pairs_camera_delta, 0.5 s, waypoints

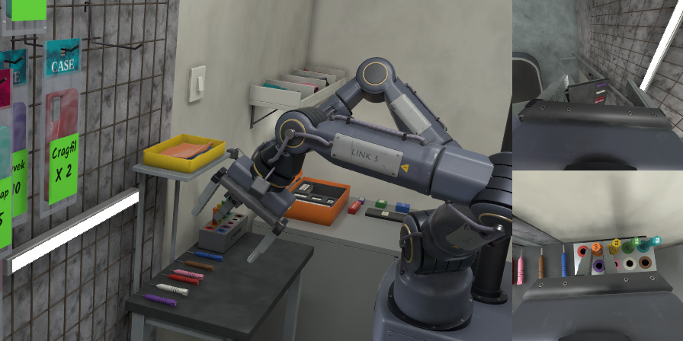R -93 115 1819, -63 67 40, 33 -24 91, 19. L -49 101 1151, -54 72 44, -77 -63 11, 110. Base. Camera 713, 10 -95 -28

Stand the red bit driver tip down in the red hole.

R: position x=+25 y=-20 z=-17 rotation rx=+1.9 ry=-1.8 rz=-0.3 | L: position x=+0 y=+0 z=+0 rotation rx=+0.0 ry=-0.1 rz=+0.1 | base forward=+0 left=+0 turn_left=+0.0
